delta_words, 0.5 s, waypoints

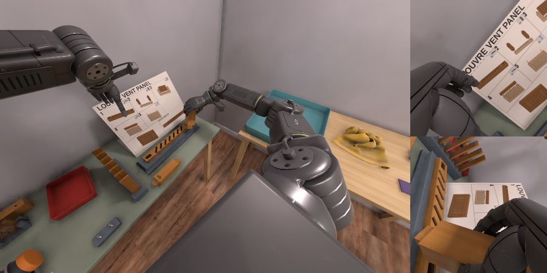R -73 481 555, -42 88 23, -84 -28 -46, 39, tips 13 12 104, 18 64 105, 3 63 105, -11 62 102, -23 60 91. L -278 277 356, 0 100 0, 65 0 -76, 81, tips 13 10 103, 18 -89 104, 3 -90 105, -11 -90 102, -24 -88 86. Base. Head -41 50. Camera 1435, 0 77 64, 100 0 0

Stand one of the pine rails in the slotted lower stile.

R left 17 away 13 tipaway 21 ccw 15 tipleft 2 close 15t501546479i499473491m501485496r501493499l501497500 L right 0 B500500500
